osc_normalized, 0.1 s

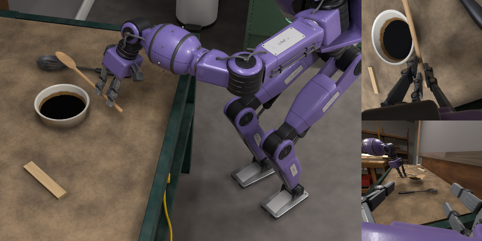R 412 -488 207, 87 48 -7, 47 -87 -12, 128. L 711 -116 78, 33 -17 -93, -92 -28 -28, 11. Camera 1373 1111 1307, -44 -57 -69, -81 59 3

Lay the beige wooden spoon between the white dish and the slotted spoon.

[0.000, 0.000, 0.000, 0.000, 0.000, 0.000, -1.00, -0.025, -0.080, -0.014, -0.018, 0.054, 0.101, 0.90]
